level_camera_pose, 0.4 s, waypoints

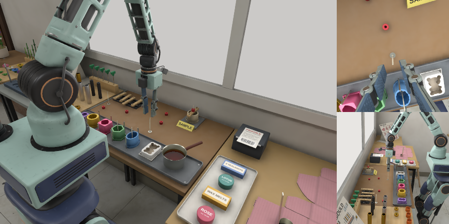R -68 517 866, 0 100 -1, 83 -1 -56, 31. Base. Camera 634, 1 52 86, 100 -3 0
R483629467500600499583499444031 B500500500

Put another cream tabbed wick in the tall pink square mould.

R484635467501600500583499444026
